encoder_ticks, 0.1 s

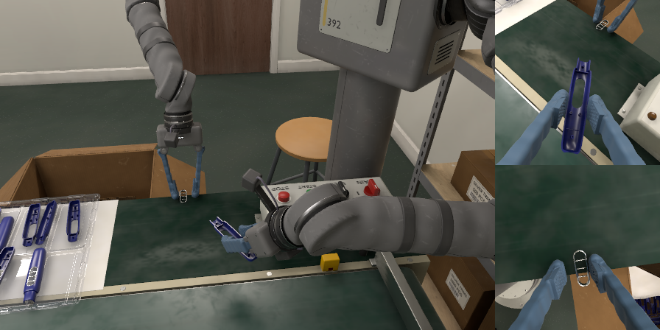R joints 83 51 -118 118 -134 57 7, 434 -185 17, 15 22 -96, 82 -57 0, 30. L joints 43 42 -56 99 -107 74 -76, 496 73 92, -2 -72 -70, -100 4 0, 24. Camera 866 485 657, -56 -59 -58, -73 69 1
2987,2632,702,3395,525,2694,2130,30,2535,2531,1408,3171,828,2888,1185,24

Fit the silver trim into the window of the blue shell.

2928,2726,722,3416,476,2521,2166,30,2536,2531,1407,3170,827,2888,1186,22
